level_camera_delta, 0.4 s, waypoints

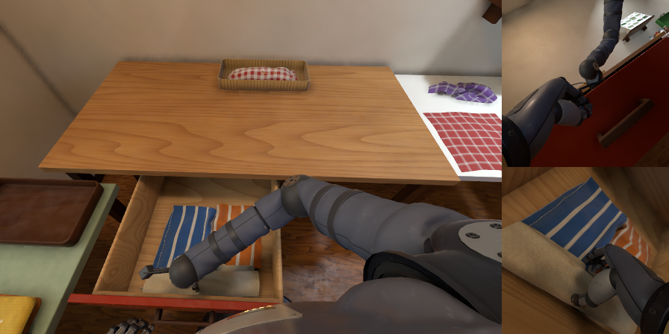R -165 754 128, 2 94 -35, -6 35 94, 72, tips 15 4 124, 21 88 126, 4 95 125, -12 88 121, -27 89 109. L -239 623 -13, 35 61 71, -28 79 -55, 0, tips 14 -43 124, 21 -53 125, 4 -51 125, -12 -51 121, -27 -53 109. Base. Head -18 54. Camera 1405, 0 81 59, 100 0 0

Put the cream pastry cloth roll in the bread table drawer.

R500487499500500500494t500499500m500493500r500501500l500499501 L501500500500500500501t501496499i500503499m500501500r500500500l500500500 B500500499
